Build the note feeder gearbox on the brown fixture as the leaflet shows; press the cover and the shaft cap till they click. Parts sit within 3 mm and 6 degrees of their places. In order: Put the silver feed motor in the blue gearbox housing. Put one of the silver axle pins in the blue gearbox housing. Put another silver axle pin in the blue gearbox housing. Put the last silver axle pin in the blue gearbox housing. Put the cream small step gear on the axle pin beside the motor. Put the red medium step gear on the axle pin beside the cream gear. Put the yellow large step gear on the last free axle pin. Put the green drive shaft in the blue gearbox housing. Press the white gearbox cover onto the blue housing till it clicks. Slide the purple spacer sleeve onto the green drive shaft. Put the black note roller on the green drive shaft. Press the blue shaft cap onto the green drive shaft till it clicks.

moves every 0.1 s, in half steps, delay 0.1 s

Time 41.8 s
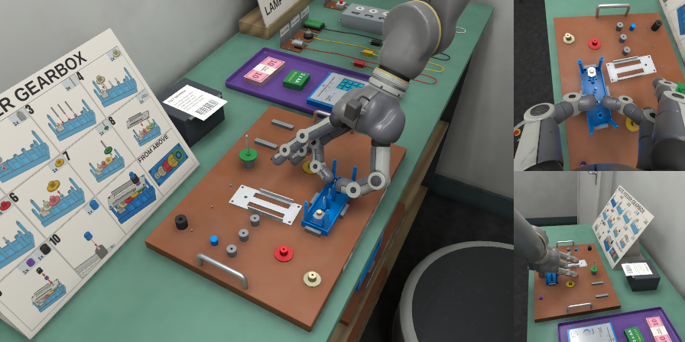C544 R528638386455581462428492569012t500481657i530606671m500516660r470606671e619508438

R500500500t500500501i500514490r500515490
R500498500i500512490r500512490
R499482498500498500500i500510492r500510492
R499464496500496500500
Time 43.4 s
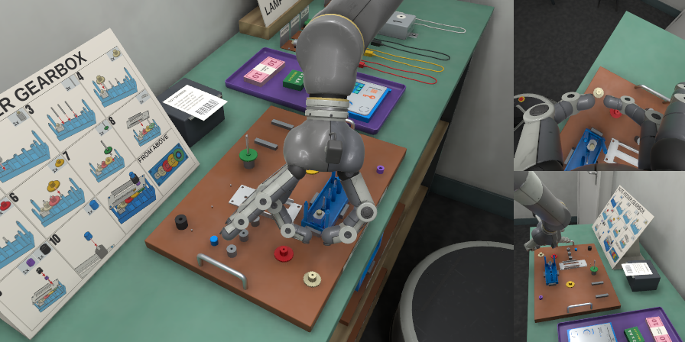C544 R517633350494579439400494503013t500481658i530624657m500517660r470625657e592521431

R494534479500488500500
R497532490500496500500
R499520498
hold
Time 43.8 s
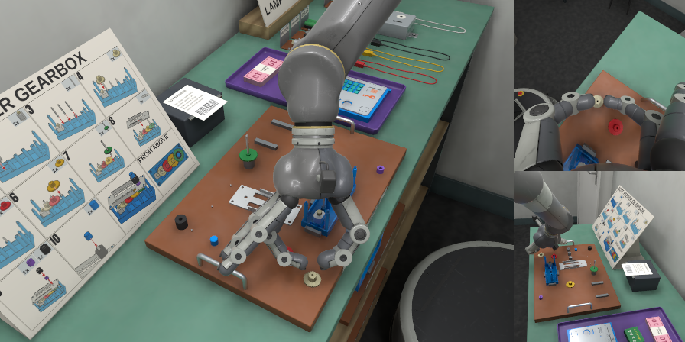C544 R516640347498579438400495497013t500481658i530624657m500517660r470625657e586527431

hold
hold
R500508500
R500516500
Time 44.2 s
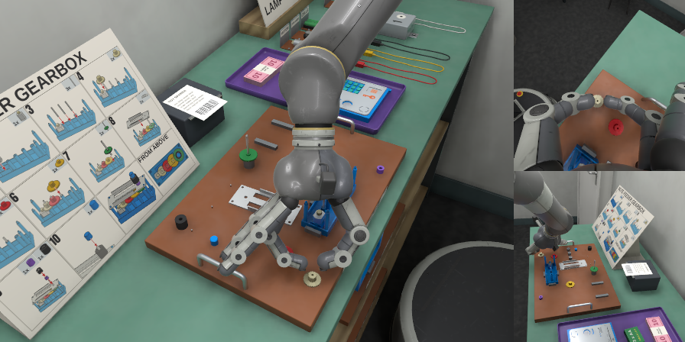C544 R516641347497579438400494497013t500481658i530624657m500517660r470625657e586527431

R502518499
R502518499
R502516499
R501512502
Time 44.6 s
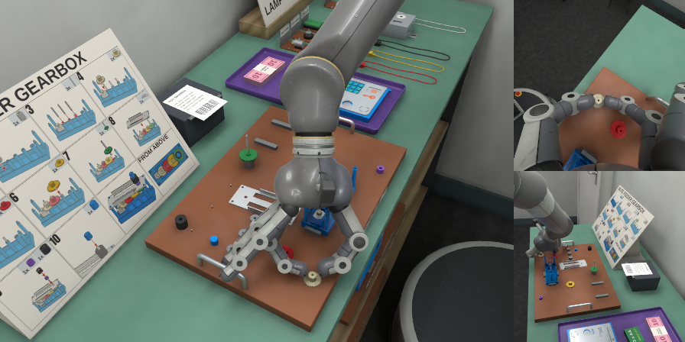C544 R516645347497579438400494497013t500481658i530624657m500517660r470625657e584529431

hold
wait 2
Rt500504500m500496500
Rt500505500m500495500
Rt500505500m500495500
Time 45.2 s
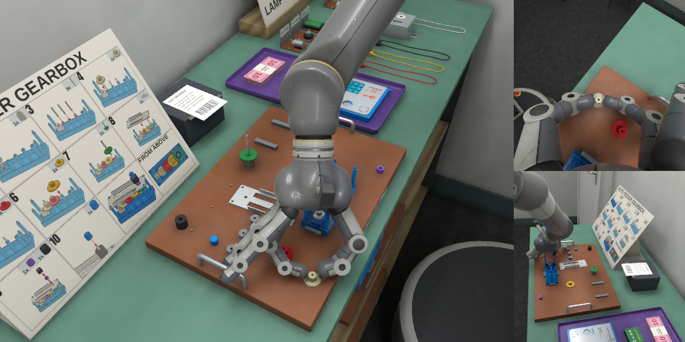C544 R516645347497579438400494497010t500482658i530624657m500516660r470625657e584530431

Rt500504500m500495500
Rt500504500m500495500
Rt500499499m500499499
Rt500501498i500498501m500496497r500497503
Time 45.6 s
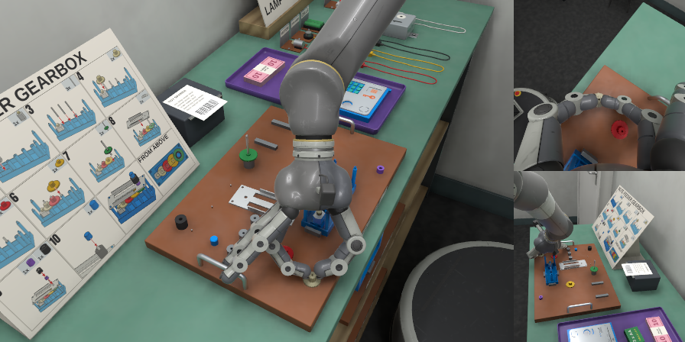C544 R516645347497579438400494497003t500486659i530624657m500512661r470625657e584529431

Rt500502497i500494505m500494495r500493506
R500498500i500493506m500495497r500493506
R500484500t500504498i500492506m500494497r500492506
R500466500i500492506r500492506
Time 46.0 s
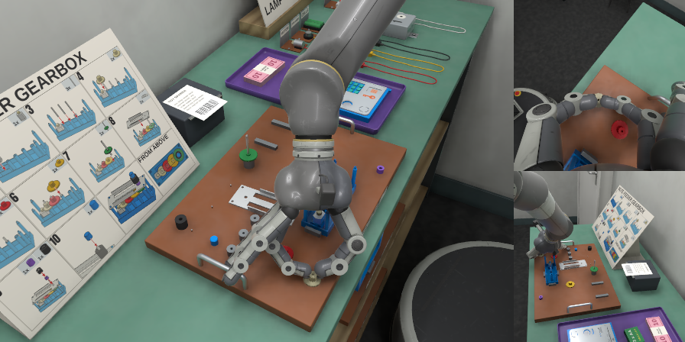C544 R516645347497579438400494497004t500484658i530619662m500511660r470619661e584529431

R501446502i500492506r500492506
R501434504500502500500i500492505r500492505
R504444515500510500500i500492505r500492505
R508460529499518498500i500492505r500492505
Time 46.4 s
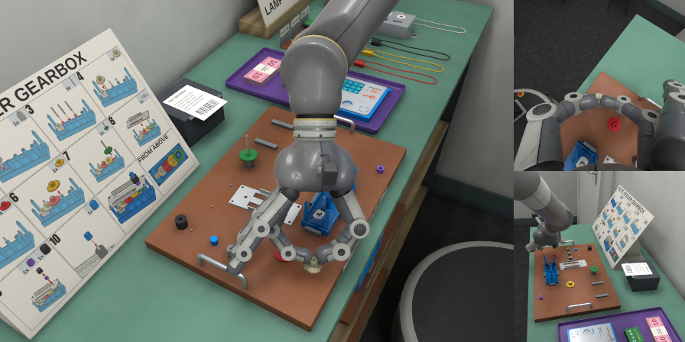C544 R516633348496579439400494499004t500485658i530609669m500511660r470609668e592521430

R510472543499526498500i500492505r500492505
R511478553499532498500i500492504r500492505
R514482556499536498500
R515484558499538498500
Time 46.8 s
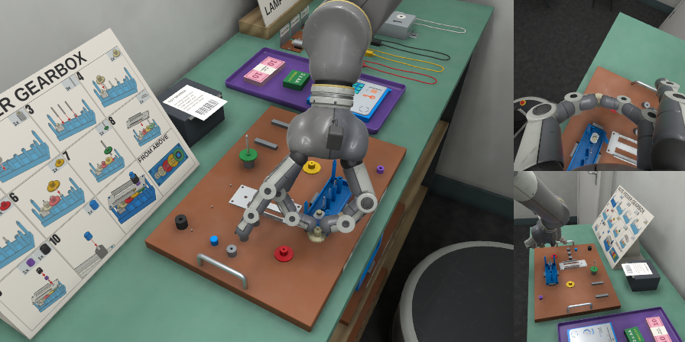C544 R519627358483579441402495521004t500485658i530599675m500511660r470600674e605513431

R515486558499536498500i500497501
R513492559499536498500
R511504553499534498500
R512516547499530498500
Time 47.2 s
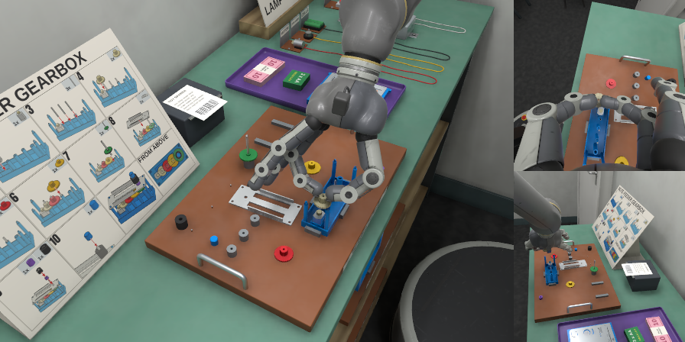C544 R522624371468579447412497548004t500485658i530596676m500511660r470598675e617506430

R508526533499522498500
R506530519500512500500
R502520508
hold
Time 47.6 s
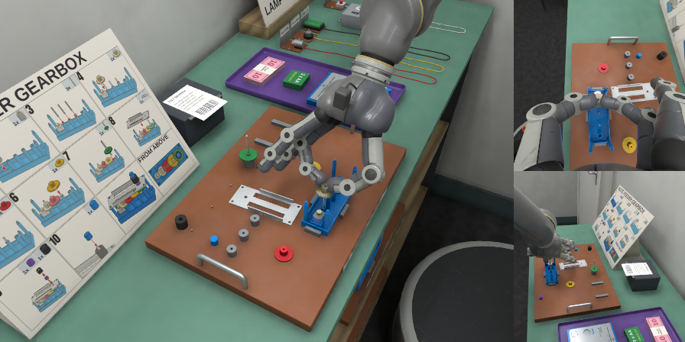C544 R523630377462579452420498560004t500485658i530596676m500511660r470598675e618507433

hold
R500504500
R500510500
R500510500
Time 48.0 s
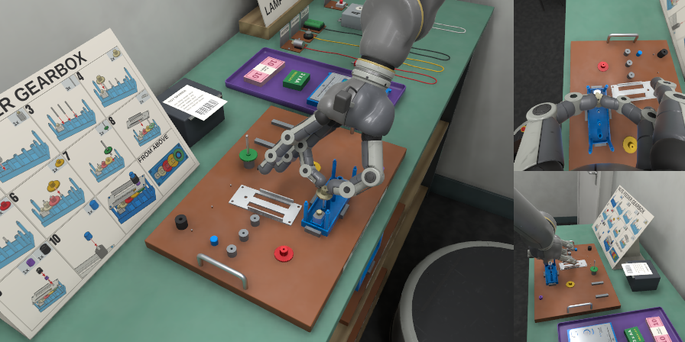C544 R523631377461579452420497560004t500485658i530596676m500511660r470598675e617507433

R502508499
R502508499
R500508500
R500512500
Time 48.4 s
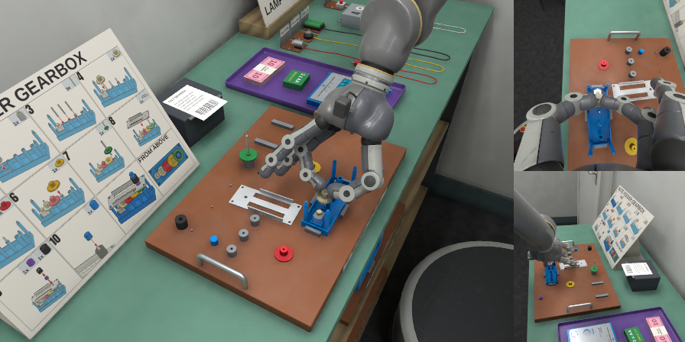C544 R523633377461579452420497560004t500485658i530596676m500511660r470598675e615509435

R500516500
R500518500
R501518502
R502514501
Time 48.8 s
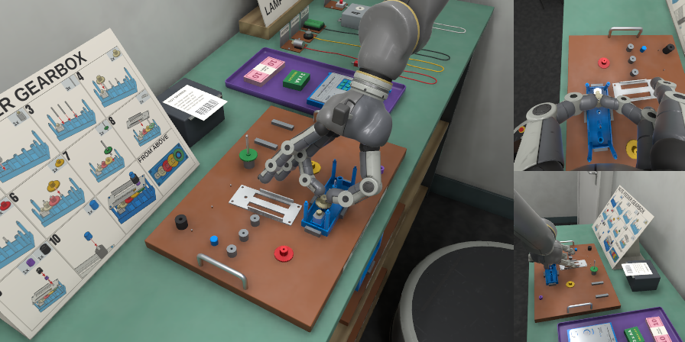C544 R523636377461579452420497560004t500485658i530596676m500511660r470598675e612511438

R500508500
hold
R500500500
hold
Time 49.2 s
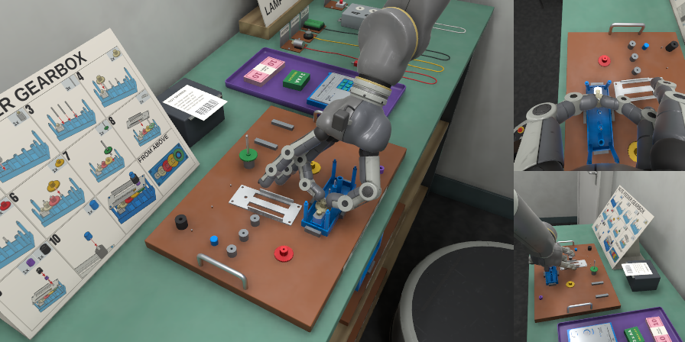C544 R523638377461579452420497560004t500485658i530596676m500511660r470598675e612512438

hold
hold
hold
hold
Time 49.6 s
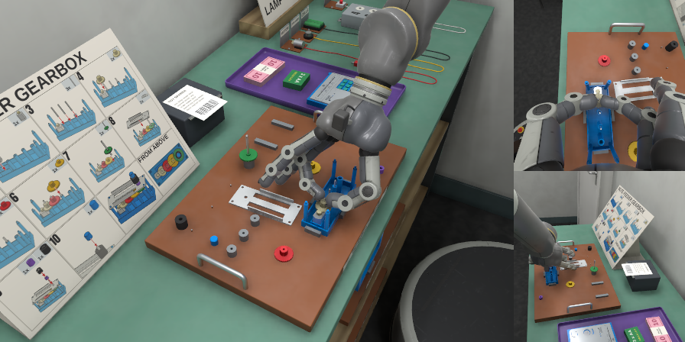C544 R523638377461579452420497560004t500485658i530596676m500511660r470598675e612511438

hold
hold
hold
hold
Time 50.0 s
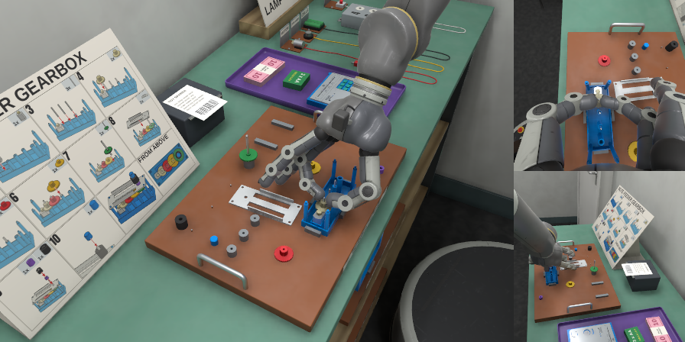C544 R523638377461579452420497560004t500485658i530596676m500511660r470598675e612511438

hold
hold
hold
hold
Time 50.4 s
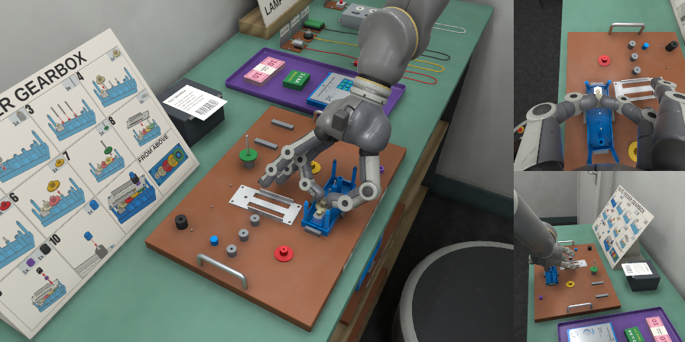C544 R523638377461579452420497560004t500485658i530596676m500511660r470598675e612511438

hold
hold
hold
hold
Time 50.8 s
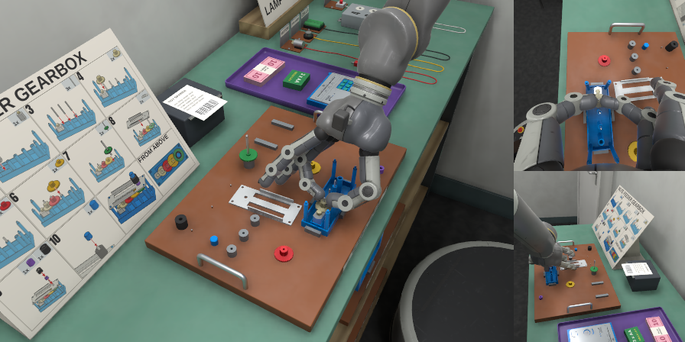C544 R523638377461579452420497560004t500485658i530596676m500511660r470598675e612511438

Rm500496498
Rt500502499m500498499
Rt500499500m500501500
Rt500498500m500502500
